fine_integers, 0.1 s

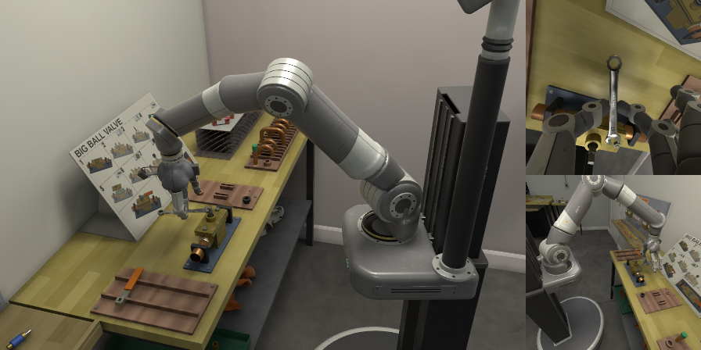R 612 -153 94, -3 -9 -100, 6 -99 9, 7, tips 0 -17 175, 30 95 176, 0 13 177, -30 94 176. Base. Camera 306 1044 932, 5 -85 -52, -100 -3 -4
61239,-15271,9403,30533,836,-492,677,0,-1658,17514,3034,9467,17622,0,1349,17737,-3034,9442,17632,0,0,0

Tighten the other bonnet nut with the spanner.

61227,-15707,9193,30585,443,-627,0,0,-507,17038,3034,9460,17627,0,-251,17039,-3034,9409,17646,7,0,-1
